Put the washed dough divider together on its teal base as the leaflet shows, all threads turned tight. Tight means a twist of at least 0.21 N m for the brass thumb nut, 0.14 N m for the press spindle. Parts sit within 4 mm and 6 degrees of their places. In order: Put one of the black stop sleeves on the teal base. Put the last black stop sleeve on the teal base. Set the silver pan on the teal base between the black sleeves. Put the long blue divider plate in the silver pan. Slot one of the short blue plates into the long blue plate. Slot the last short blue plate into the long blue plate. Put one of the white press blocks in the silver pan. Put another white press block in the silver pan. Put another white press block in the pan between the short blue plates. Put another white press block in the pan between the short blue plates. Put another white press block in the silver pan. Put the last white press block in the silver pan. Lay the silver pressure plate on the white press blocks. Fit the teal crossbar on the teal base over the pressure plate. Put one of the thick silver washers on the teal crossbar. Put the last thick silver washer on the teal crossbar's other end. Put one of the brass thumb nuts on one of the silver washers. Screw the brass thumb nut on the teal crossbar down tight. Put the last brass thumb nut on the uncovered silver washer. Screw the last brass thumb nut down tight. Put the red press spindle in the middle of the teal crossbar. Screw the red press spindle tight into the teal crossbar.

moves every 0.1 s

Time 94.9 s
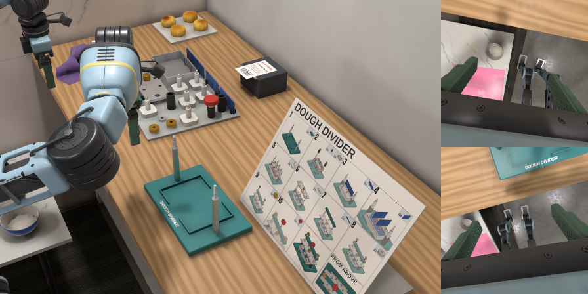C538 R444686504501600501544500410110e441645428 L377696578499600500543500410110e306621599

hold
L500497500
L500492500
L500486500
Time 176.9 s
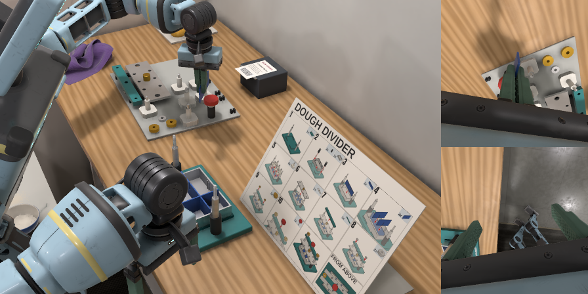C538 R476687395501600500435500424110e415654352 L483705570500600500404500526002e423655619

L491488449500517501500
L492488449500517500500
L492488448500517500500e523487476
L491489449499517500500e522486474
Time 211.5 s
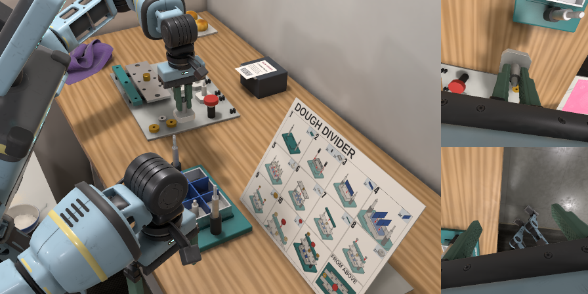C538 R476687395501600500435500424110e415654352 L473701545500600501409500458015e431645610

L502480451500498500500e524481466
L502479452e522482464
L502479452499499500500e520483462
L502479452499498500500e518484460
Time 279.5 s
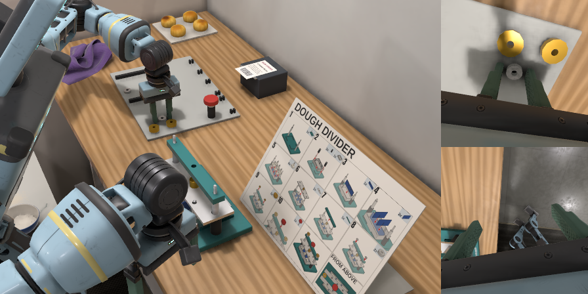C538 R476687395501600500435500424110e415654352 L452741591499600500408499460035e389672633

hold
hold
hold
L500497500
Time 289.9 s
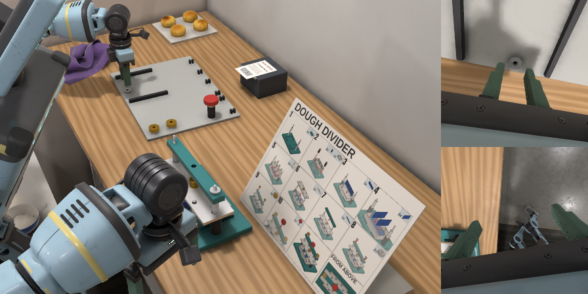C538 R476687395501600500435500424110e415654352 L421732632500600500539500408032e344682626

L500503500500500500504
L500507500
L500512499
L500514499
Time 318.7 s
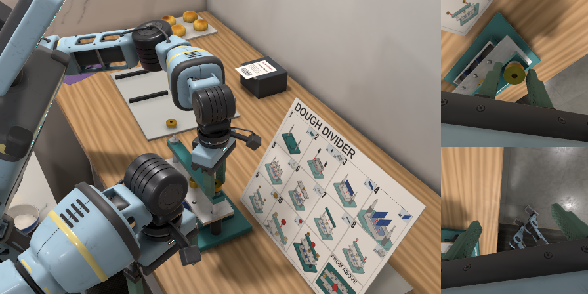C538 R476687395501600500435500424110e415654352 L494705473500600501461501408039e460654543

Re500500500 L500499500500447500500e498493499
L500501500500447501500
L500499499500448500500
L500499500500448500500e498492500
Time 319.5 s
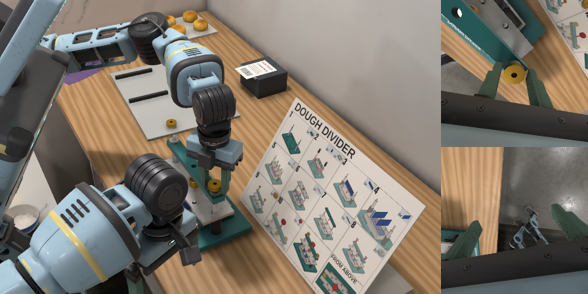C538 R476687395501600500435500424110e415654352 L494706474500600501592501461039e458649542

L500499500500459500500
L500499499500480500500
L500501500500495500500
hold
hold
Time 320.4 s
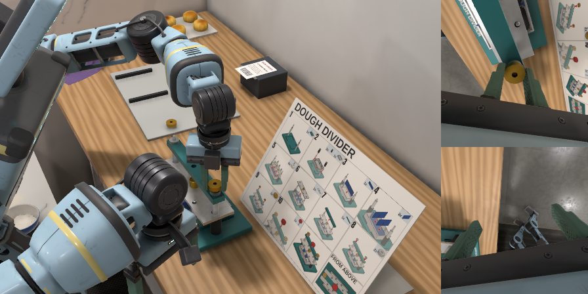C538 R476687395501600500435500424110e415654352 L494706473500600501599501488029e458648542

L500500500500512500500
L500500500500533500500
L500500500500548500500e501504501
L500500500500552500500
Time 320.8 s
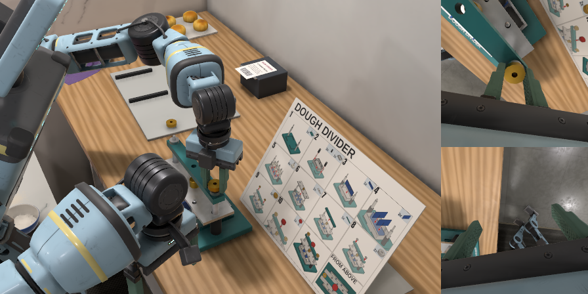C538 R476687395501600500435500424110e415654352 L494706473500600501586501449029e458649542

L500500500500553500500
L500500500500553500500e501504501
L500500500500552500500
L500500500500552500500
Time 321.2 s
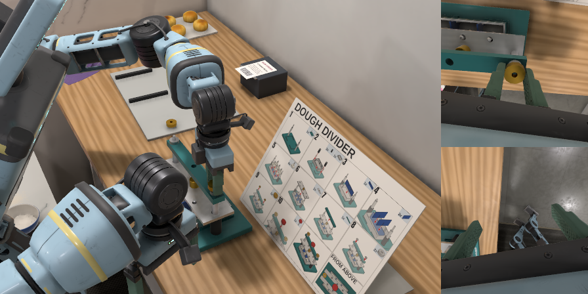C538 R476687395501600500435500424110e415654352 L493706474500600501525501403029e459652542

L500500501500553500500e501503501
L500500501500553500500
L500500500500553500500
L500500500500552500500
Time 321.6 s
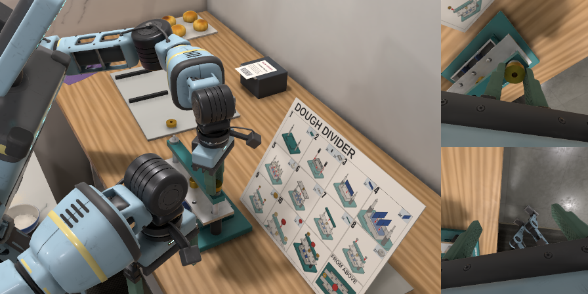C538 R476687395501600500435500424110e415654352 L494706474500600501449501414029e460654543

L500500500500552500500e501503501
L500501500500553500500
L500501500500553500500
L500501500500553500500e500503502
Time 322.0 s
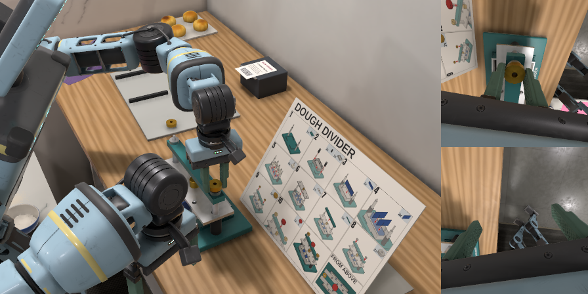C538 R476687395501600500435500424110e415654352 L494706474500600501403500475029e460656543

L500501500500552500500
L500501500500553501500
L500501500500553501500e500503500
L500501500500553500500
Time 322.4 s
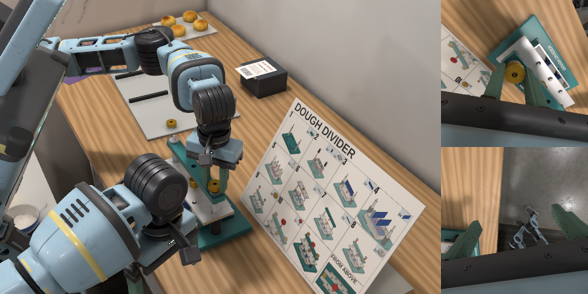C538 R476687395501600500435500424110e415654352 L494706474500600501414499551029e460657543

L500501500500552500500
L500501500500552501500e500502499
L500501500500553501500
L500501500500553500500
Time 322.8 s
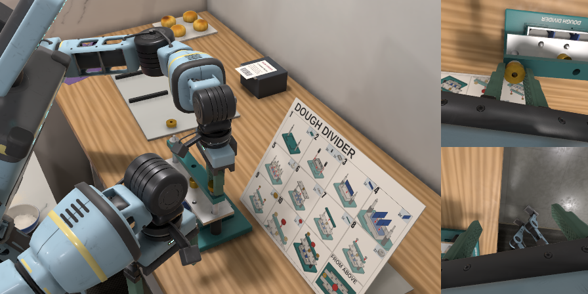C538 R476687395501600500435500424110e415654352 L494706474500600501475499597029e460658543

L500501500500553500500
L500501500500553500500e500501500
L500501500500552500500
L500501500500552500500
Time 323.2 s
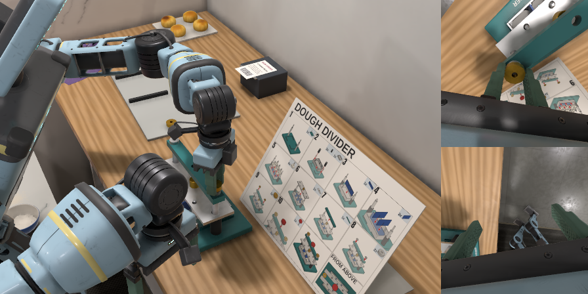C538 R476687395501600500435500424110e415654352 L494706473500600501550499586029e460659542

L500501500500541500500
L500501500500520500500
hold
hold
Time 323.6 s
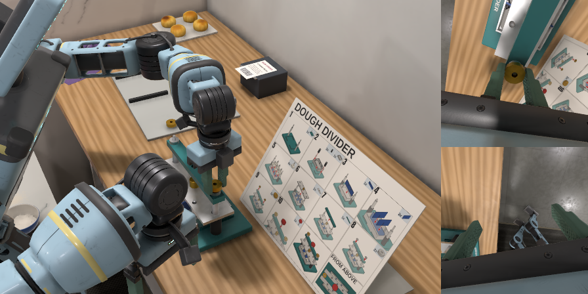C538 R476687395501600500435500424110e415654352 L494706473500600501579499562029e461660542

L500501500500500501510
hold
hold
hold
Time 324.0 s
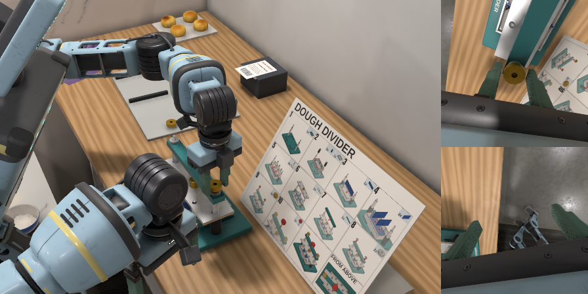C538 R476687395501600500435500424110e415654352 L494706473499600501579500562039e461660542

L500500500500496500500
L500499500500478499500e499495503
L500499500500458499500
L500499501500449500500
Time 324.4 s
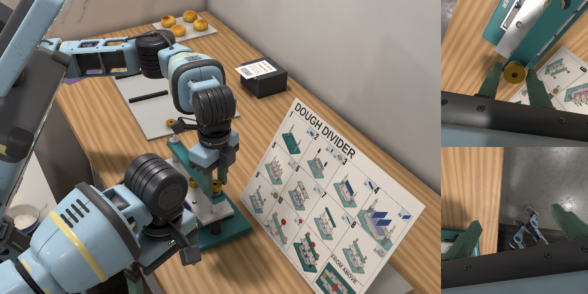C538 R476687395501600500435500424110e415654352 L494706473500600501555499583039e460659542

L500500500500447500500e499497502
L500500500500447500500
L500500500500447500500
L500500500500447500500e499497502
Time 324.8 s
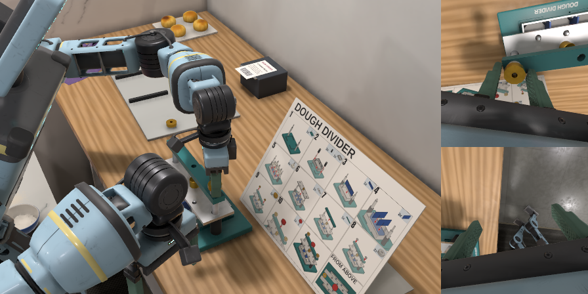C538 R476687395501600500435500424110e415654352 L494706473500600501480499598039e460659543

L500500500500447500500
L500500500500447500500
L500501500500448500500e500497499
L500500500500447500500
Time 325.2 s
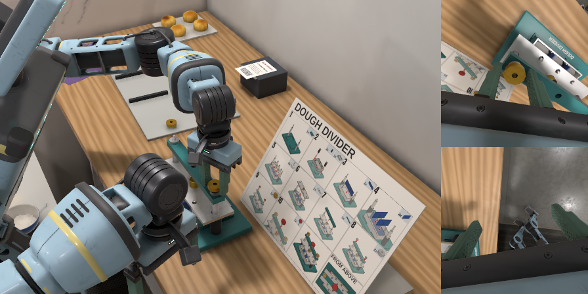C538 R476687395501600500435500424110e415654352 L494706474500600501417500555039e460657543

L500499500500447501500
L500500500500448501500e499495500
L500500500500447500500
L500500500500447500500
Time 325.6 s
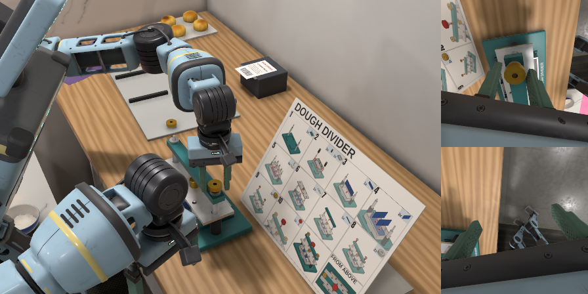C538 R476687395501600500435500424110e415654352 L494706473500600501402500480039e460656543

L500500500500447500500e500495500
L500500500500448500500
L500499500500448500500
L500500500500447501500e500497499
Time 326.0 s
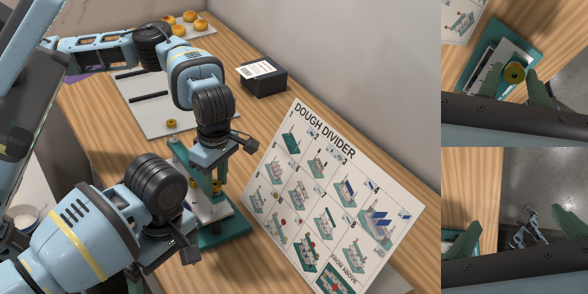C538 R476687395501600500435500424110e415654352 L494706473500600501445501416039e460654543

L500500500500447501500
Re499499500 L500500500500447500500e499494500
L500502500500447500500
L500500500500447500500
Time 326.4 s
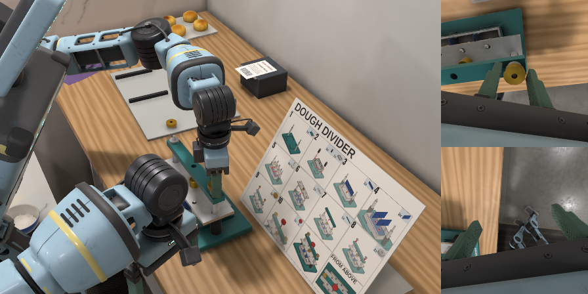C538 R476687395501600500435500424110e415653352 L494706474500600501521501402039e459652543

L500499500500447500500e498493500
L500500500500448500500
L500500499500447500500
L500500499500447500500e498493498
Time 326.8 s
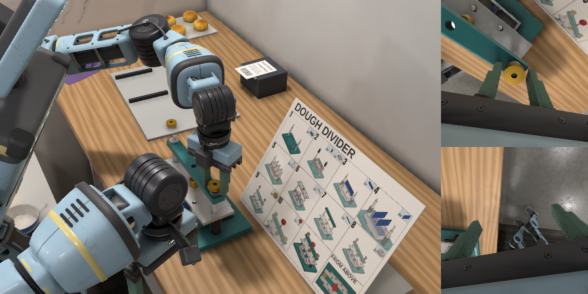C538 R476687395501600500435500424110e415654352 L494706473500600501584501446039e459650542

L500500500500451500500
L500499500500469500500
hold
L500500500
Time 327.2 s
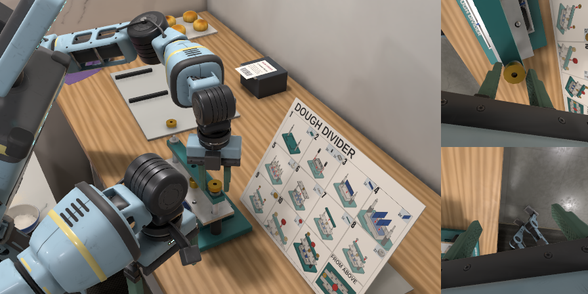C538 R476687395501600500435500424110e415653352 L494706473500600501600500490039e458648542

L500500500500500500500
hold
L500500500500500500461
hold
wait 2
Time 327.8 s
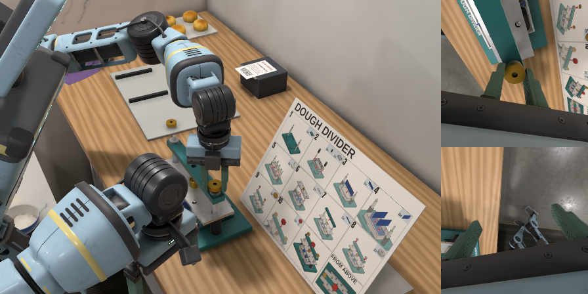C538 R476687395501600500435500424110e415653352 L494706473500600501600500490029e458648542

L500500500500504500500
L500500500500522500500
L500500500500541500500e501504501
L500501500500551500500
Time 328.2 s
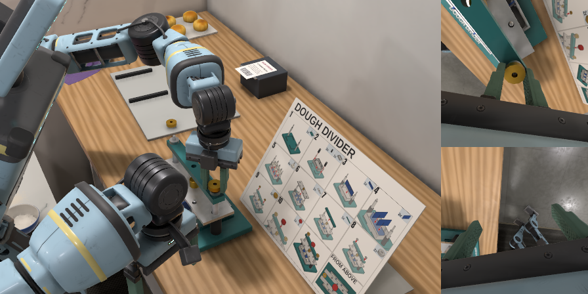C538 R476687395501600500435500424110e415653352 L494706473500600501592501460029e458650542

L500501501500553500500e501504502
L500501501500553500500
L500501501500553500500
L500501501500553500500e501505502
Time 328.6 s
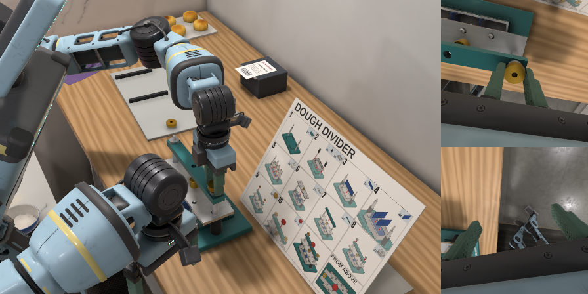C538 R476687395501600500435500424110e415653352 L493706473500600501545501411029e459652542

L500501501500553500500
L500501501500553500500
L500501501499553500500e501503502
L500501501499553500500
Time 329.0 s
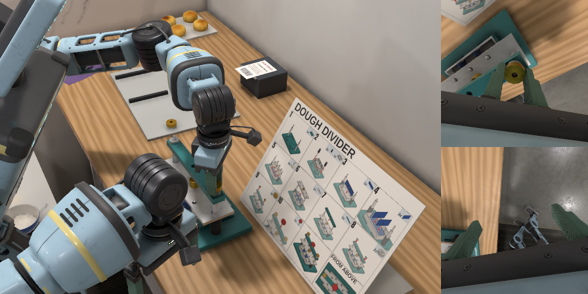C538 R476687395501600500435500424110e415653352 L493706474500600501459501409029e460654543

L500501501500553500500
L500501501500552500500
L500501501500553500500e501503500
L500501501500553500500
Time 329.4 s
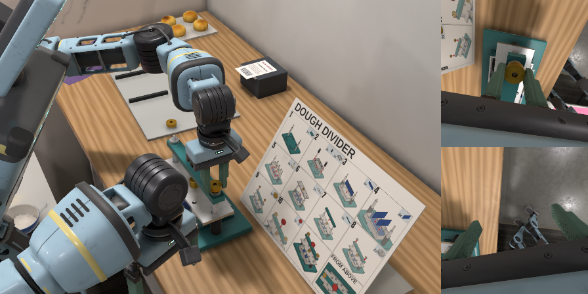C538 R476687395501600500435500424110e415653352 L494706474500600501406500465029e460656543

L500501501500553500500
L500501500500552500500e501503498
L500501500500552500500
L500501500500553500500
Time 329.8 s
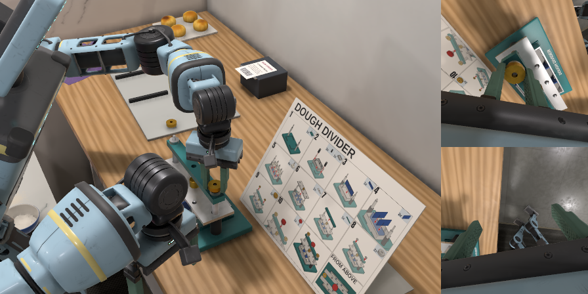C538 R476687395501600500435500424110e415653352 L494706474500600501409499541029e460657543

L500501500500553500500e500503501
L500501500500553500500
L500501500500553500500
L500501500500553500500e500501500
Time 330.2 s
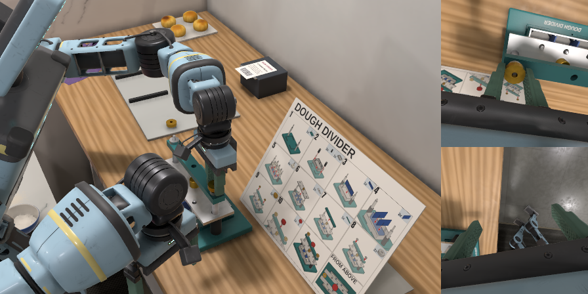C538 R476687395501600500435500424110e415653352 L494706474500600501465499594029e460659543

L500501500500553500500
L500501500500552500500
L500501500500553500500
L500501500500553500500e500502501
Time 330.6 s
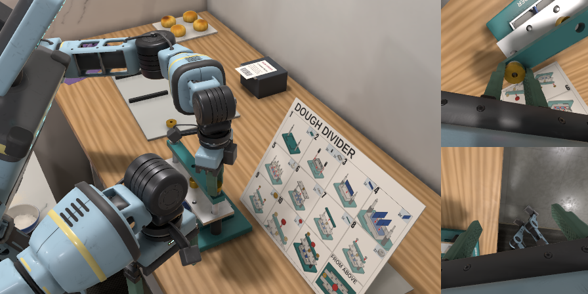C538 R476687395501600500435500424110e415653352 L494706473500600501542499591029e460660542

L500501500500549500500
L500501501500531500500
L500501501500512500500
hold
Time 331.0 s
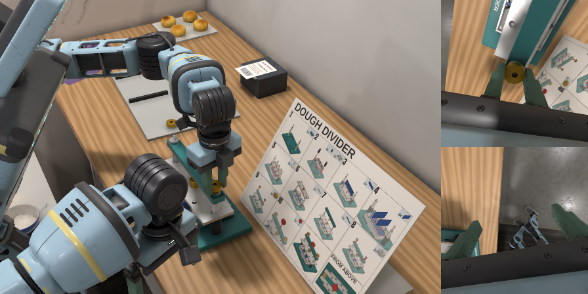C538 R476687395501600500435500424110e415653352 L494706473500600501579499561029e461660542

hold
L500501501500499500510
hold
hold
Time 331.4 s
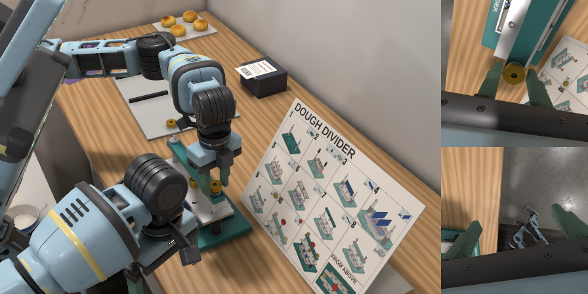C538 R476687395501600500435500424110e415653352 L494706474500600501579499562039e461660543

hold
L500500499500496500500
L500500500500478500500e500497499
L500500500500459500500
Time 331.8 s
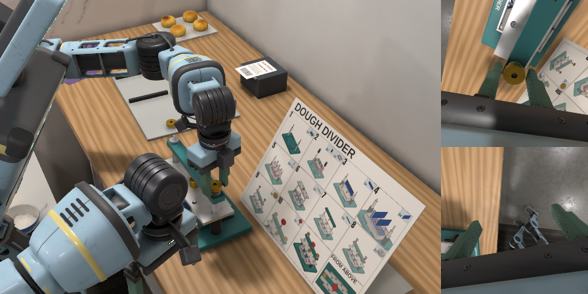C538 R476687395501600500435500424110e415653352 L494706473500600501575499566039e461660542

L500499500500450500500e499495501
L500500500500448500500
L500499500500448500500
L500500500500447500500
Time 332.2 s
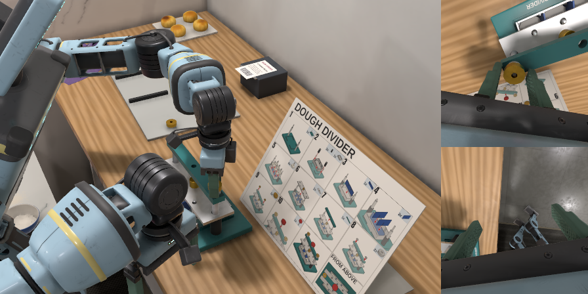C538 R476687395501600500435500424110e415653352 L494706474500600501501499600039e460659543

L500500500500448500500e499496502
L500500500500448500500
L500500500500448500500
L500500500500448500500e500497499
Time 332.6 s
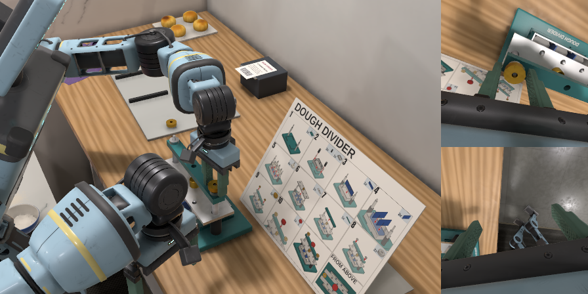C538 R476687395501600500435500424110e415653352 L494706474500600501430499572039e460658543

L500500500500448500500
L500500500500448500500
L500500500500448500500e499496501
L500500500500448500500
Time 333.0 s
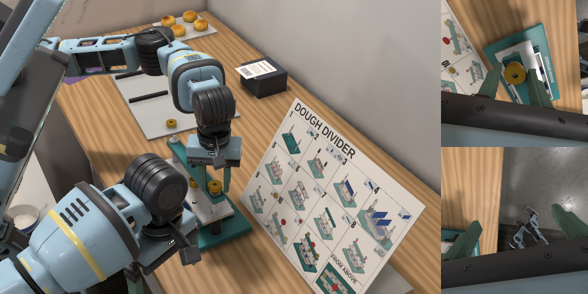C538 R476687395501600500435500424110e415653352 L494706474500600501400500502039e460657543

L500500500500448500500
L499501500500447501500e500495499
L500500500500447501500
L500499500500448500500
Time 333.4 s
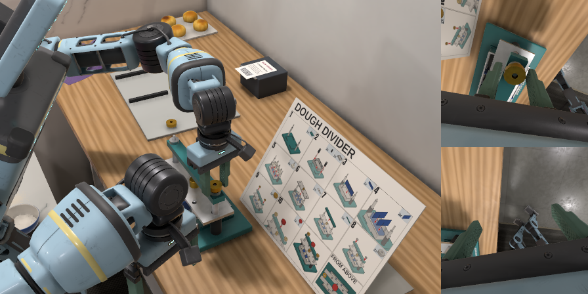C538 R476687395501600500435500424110e415654352 L494707474499600501428500431039e460655543

L500499500500448500500
L500500500500448500500e499496499
L500501500500448500500
L500500500500448500500e498493500
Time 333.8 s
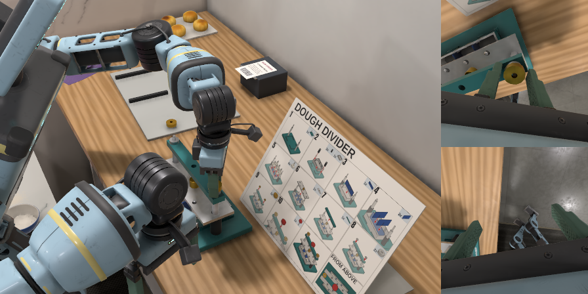C538 R476687395501600500435500424110e415653352 L494706474500600501496501400039e459654543

L500501500500448500500
L500499499500451500500
L500500500500469500500
L500500500500489500500
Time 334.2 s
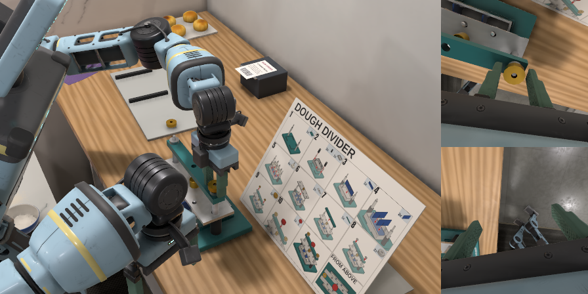C538 R476687395501600500435500424110e415653352 L494706474500600501558501418039e459652542

L500500500
hold
L500500500500500500461
hold
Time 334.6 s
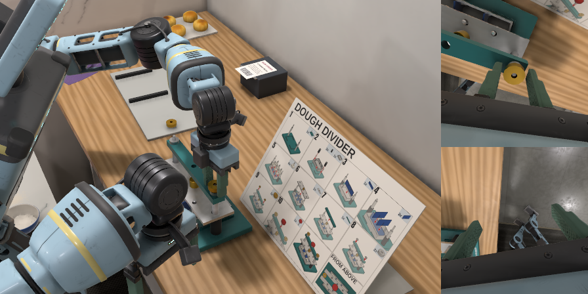C538 R476687395501600500435500424110e415653352 L494706473500600501559501419037e459652542

hold
hold
L500500500499504500500
L500500500500521500500e500500500
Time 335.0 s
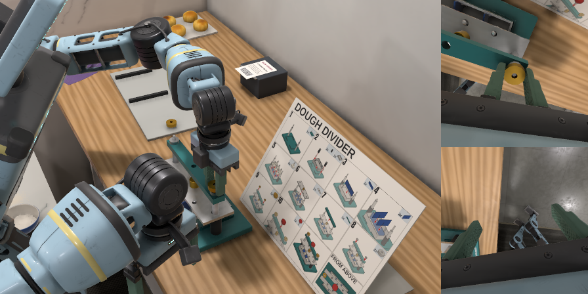C538 R476687395501600500435500424110e415653352 L494706474500600501557501418029e459652543

L500501500500539500500
L500501500500547500500
L500501500500549500500e501504500
L500501500500550500500
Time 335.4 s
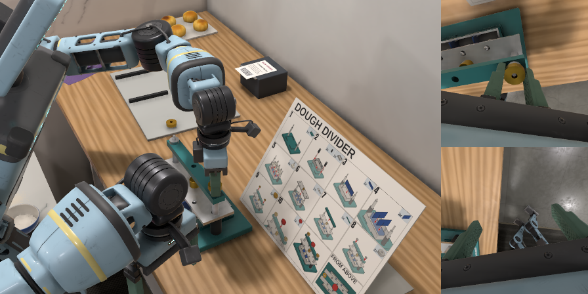C538 R476687395501600500435500424110e415653352 L494706474500600501496501400029e460654543

L500501500500549500500
L500501500500549500500e501502499
L500501500500549500500
L500501500500550500500
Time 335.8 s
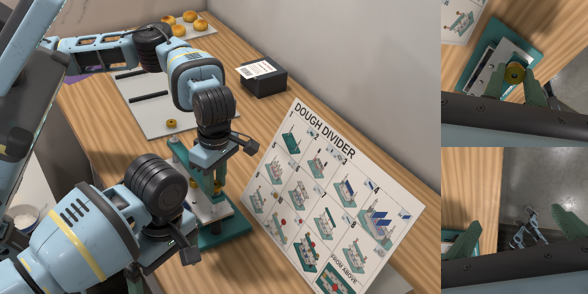C538 R476687395501600500435500424110e415653352 L494706474500600501430500428029e460655543

L500501500500550500500
L500501500500549500500e500502501
L500501500500549500500
L500501500500549500500
